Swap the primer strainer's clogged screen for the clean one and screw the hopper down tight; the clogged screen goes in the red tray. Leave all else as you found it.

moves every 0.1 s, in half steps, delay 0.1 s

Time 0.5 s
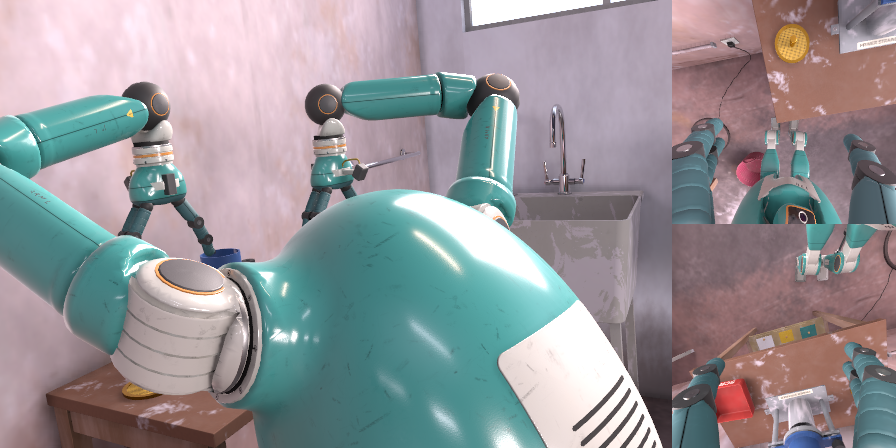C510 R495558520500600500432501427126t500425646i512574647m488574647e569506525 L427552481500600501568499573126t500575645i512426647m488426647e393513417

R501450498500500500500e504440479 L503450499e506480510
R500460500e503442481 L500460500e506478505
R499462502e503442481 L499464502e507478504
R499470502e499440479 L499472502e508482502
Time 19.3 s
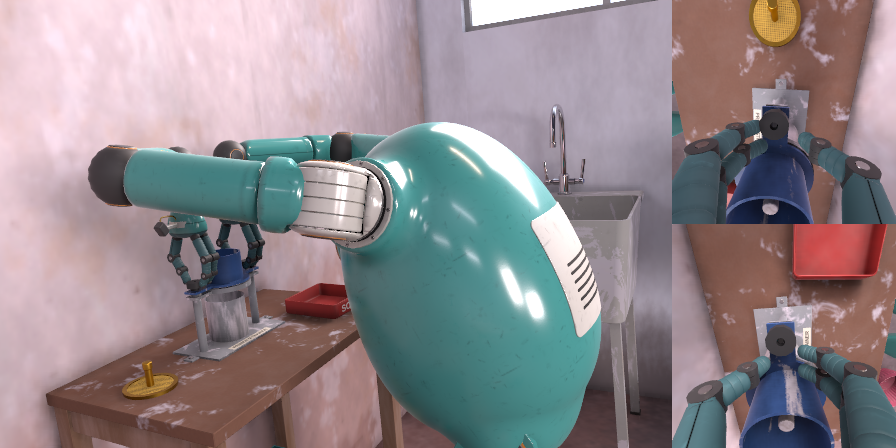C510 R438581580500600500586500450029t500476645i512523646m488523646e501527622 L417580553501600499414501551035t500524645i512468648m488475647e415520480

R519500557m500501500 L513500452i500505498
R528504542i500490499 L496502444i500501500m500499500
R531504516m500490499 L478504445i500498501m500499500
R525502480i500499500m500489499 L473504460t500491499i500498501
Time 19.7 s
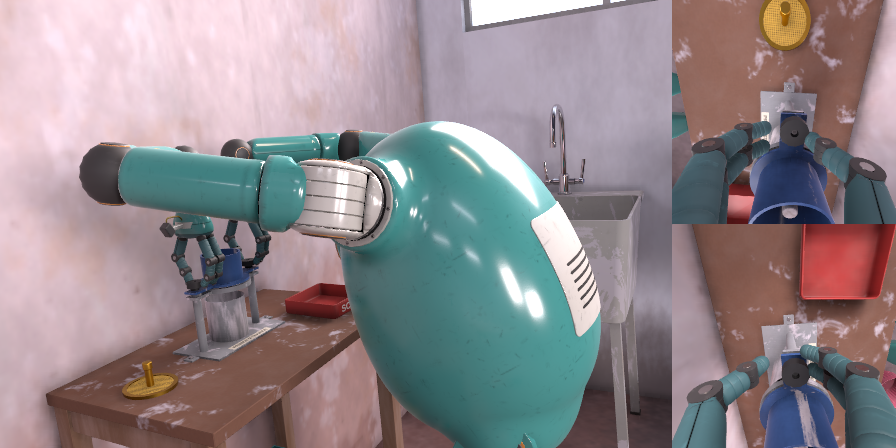C510 R441581592500600499586500449036t500475646i512524647m488531647e508526627 L420580547499600501413499550038t500533646i512478646m488477646e414518473

R513496449i500501500m500494499 L470498490t500491499
R497498441m500499500 L474498523t500497500i500499500
R481500446m500502500 L487502551t500501500
R473502460t500508498 L504500556t500502500
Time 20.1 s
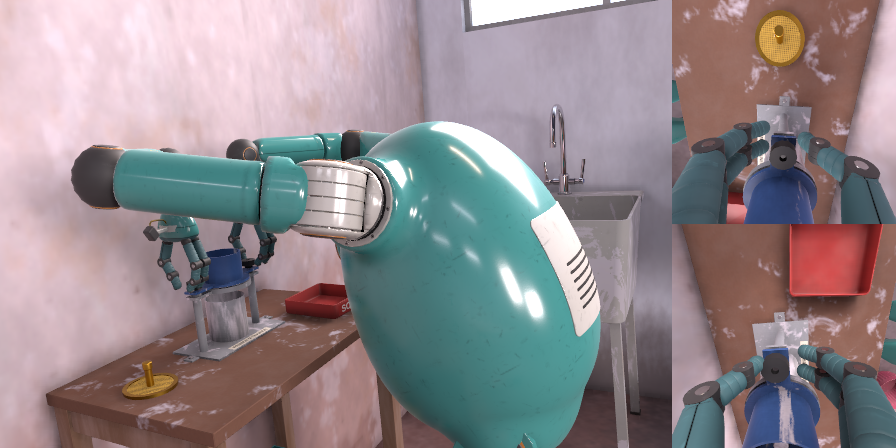C510 R443580585499600501586501449038t500468647i512523647m488522646e507526626 L414580545500600500413500550030t500523645i512477647m488476646e413519470

R469500491t500509498 L519500554m500507499e511496552
R474500526t500504499 L527500540i500505499m500510499
R486502551t500501500e512496509 L530502514i500510498m500505499
R503500559t500499500e526494519 L524500478i500510498m500501500
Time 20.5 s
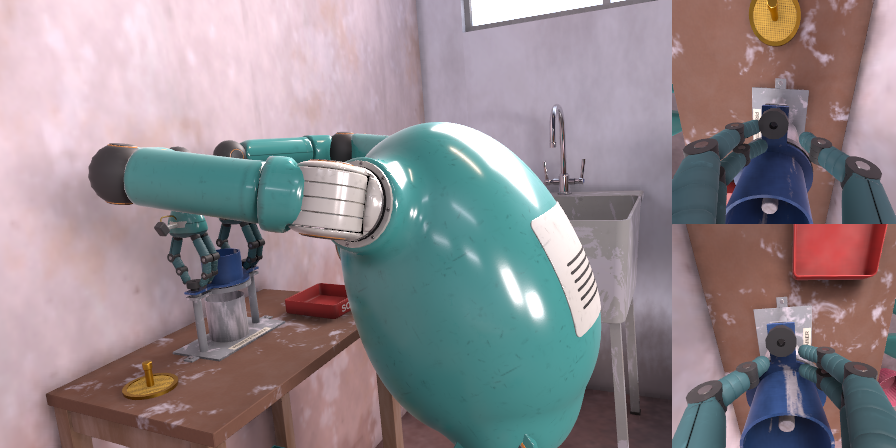C510 R437581582500600500586500450031t500476645i512524647m488524646e501527622 L417580554501600499413501550036t500525645i512469648m488475647e415519480

R519500557e536496527 L512498450i500505499
R527504540i500490498 L496502444i500501500
R530504514i500495499m500489498 L479502447i500498500
R525500480i500499500m500489499 L474502462t500491498
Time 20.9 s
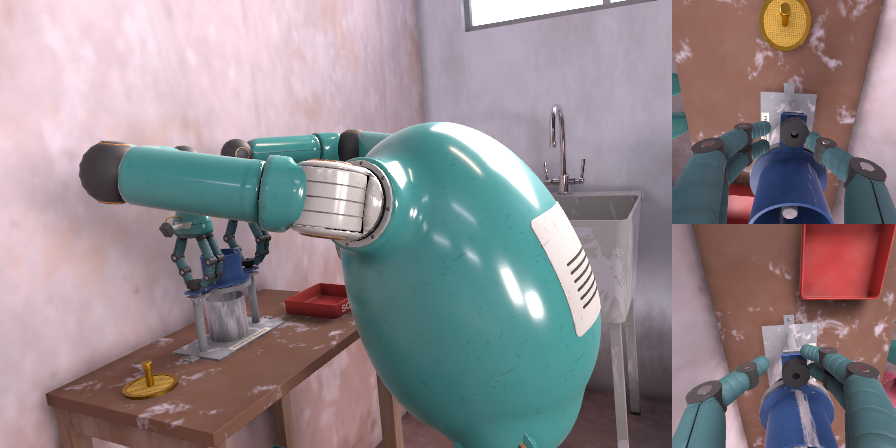C510 R440580591500600499586500450037t500475645i512526647m488533648e508526627 L420580548500600501413499550037t500531647i512478646m488477646e414518473

R516498450m500493499 L470500490t500491498
R498500443m500499500 L474498523t500497499
R479502447t500502500m500502500 L485500549
R472502458t500508499 L504500556t500501501
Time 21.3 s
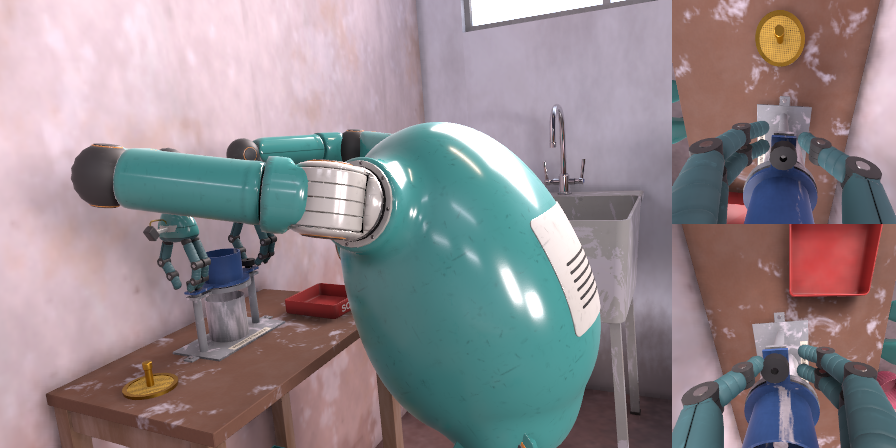C510 R443580585499600501586501449038t500468646i512523646m488521646e507526626 L414580545500600500413500550030t500524645i512476646m488477647e413519470

R469500488t500509499 L519500554
R474500526t500504499 L527500540i500505500m500509499
R486502553t500501500 L530502514i500510499m500504499
R503502559t500499500 L525500480i500510499m500501500
